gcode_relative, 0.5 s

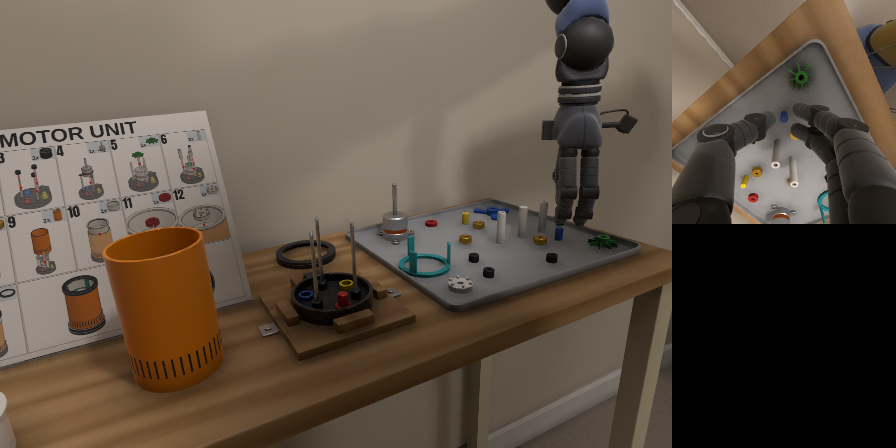R 395 -473 59, -1 0 -100, -50 87 0, 19, tips 0 -21 177, 15 20 178, -15 20 178. Base. Camera 163 308 307, 68 -66 -32, -71 -70 -7

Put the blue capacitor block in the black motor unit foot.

G91 G1 X1.0 Y0.6 Z-31.3 A0.0 B0.0 C0.0 S18.5
